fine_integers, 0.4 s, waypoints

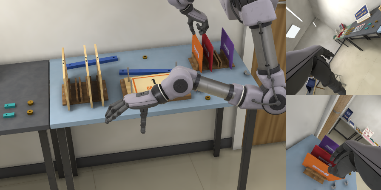R 57 -455 184, 0 0 -100, -100 -9 0, 17, tips 15 31 124, 22 63 125, 5 63 125, -11 40 66, -27 37 60. L 432 342 310, 41 23 -89, -91 21 -36, 96, tips 15 12 123, 26 -105 124, 5 -106 125, -16 -106 122, -40 -102 103. Base. Camera 445 1501 1264, -5 -81 -59, -100 8 -3
5723,-45516,18402,-23126,21230,-50,1738,1507,3055,12387,2187,6297,12537,500,6290,12531,-1129,4001,6638,-2701,3748,5995,43213,34219,30974,-17171,20380,-1253,9600,1502,1199,12308,2592,-10544,12443,500,-10620,12530,-1612,-10634,12168,-3972,-10203,10318,0,0,0

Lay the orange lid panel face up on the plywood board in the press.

5451,-45654,15308,-23078,21401,-50,1641,1514,3038,12390,2187,6096,12537,500,6089,12531,-1129,3984,6677,-2707,3770,6030,43222,34205,30977,-17173,20380,-1257,9600,1500,1199,12308,2592,-10544,12443,500,-10620,12530,-1612,-10634,12168,-3972,-10203,10318,20,16,-2
